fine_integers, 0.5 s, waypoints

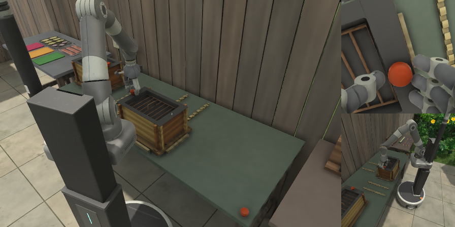R 546 160 237, -1 0 -100, 64 77 0, 38, tips 0 -32 176, 30 30 178, 0 30 178, -30 29 178. Base. Camera -545 -602 1016, 72 35 -59, 41 -91 -4
54559,15969,23738,-10636,-29457,-25,3816,0,-3166,17591,3034,2966,17783,0,2979,17819,-3034,2910,17813,0,0,0

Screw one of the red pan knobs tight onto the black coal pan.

54846,16356,23739,-4777,-30958,11,3810,0,-3170,17585,3034,2975,17777,0,3007,17812,-3034,2912,17751,0,0,-2
